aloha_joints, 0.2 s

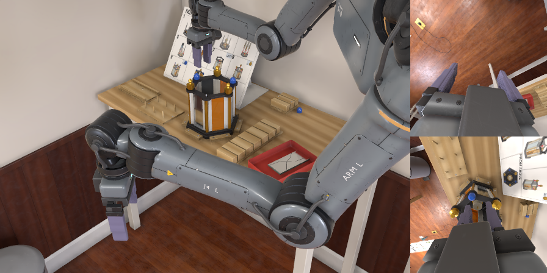R joints 19 22 45 66 18 -92 -24, 379 -689 226, 2 -3 -100, -69 -72 1, 34. L joints 16 -6 -21 85 1 -103 21, 496 63 247, 0 0 -100, 0 -100 0, 94. Torso joints 656. Base. Camera 281 712 917, 6 -81 -58, -100 -5 -3
[0.287, -0.112, -0.369, 1.489, 0.014, -1.797, 0.372, 1.00, 0.329, 0.384, 0.793, 1.151, 0.319, -1.614, -0.421, 0.36, 0.656, 0.000, 0.000, 0.000]

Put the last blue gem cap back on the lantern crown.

[0.287, -0.111, -0.370, 1.489, 0.014, -1.797, 0.372, 1.00, 0.213, 0.284, 0.912, 1.358, 0.320, -1.572, -0.477, 0.36, 0.656, 0.000, 0.000, 0.000]
